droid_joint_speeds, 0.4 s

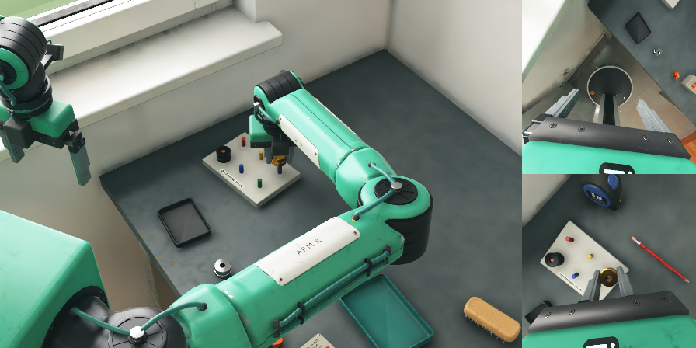R joints 83 30 -95 80 -101 68 -153, 719 -140 63, 22 11 -97, 44 -90 0, 30. L joints 155 21 -124 131 -39 58 -105, 340 72 319, 0 0 -100, 0 -100 0, 110. Torso joints 634. Camera -228 -544 1109, 62 29 -73, 40 -91 -2

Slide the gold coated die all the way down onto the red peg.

[0.04, -0.41, 0.05, -0.40, 0.06, 0.08, -0.01, 1.00, 0.00, 0.00, 0.00, 0.00, 0.00, 0.00, 0.00, 0.00, 0.000]
